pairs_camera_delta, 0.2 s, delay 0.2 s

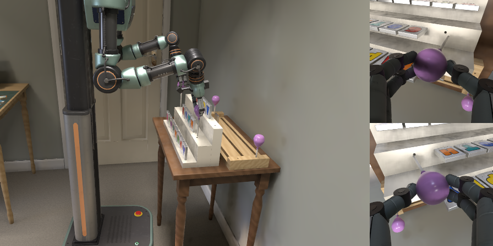R 61 -60 1232, 11 71 69, -20 -67 72, 36, tips 0 -27 145, 12 26 146, -12 26 146. L -17 -205 1544, 19 98 8, -23 -3 97, 36, tips 0 27 145, 12 -27 147, -12 -26 146. Base. Camera 630, 6 -93 -37

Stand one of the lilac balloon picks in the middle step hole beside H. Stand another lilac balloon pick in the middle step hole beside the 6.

R: position x=+0 y=-1 z=+1 rotation rx=-0.1 ry=+0.0 rz=+0.0 grip=-15 thumb thumb_x=+0 thumb_y=+19 thumb_z=-7 index index_x=+0 index_y=-15 index_z=-4 middle middle_x=+0 middle_y=-15 middle_z=-4 | L: position x=+2 y=+19 z=-7 rotation rx=+0.0 ry=+0.0 rz=+0.1 grip=-15 thumb thumb_x=+0 thumb_y=-20 thumb_z=-7 index index_x=+0 index_y=+16 index_z=-5 middle middle_x=+0 middle_y=+14 middle_z=-4 | base forward=+0 left=+0 turn_left=+0.0
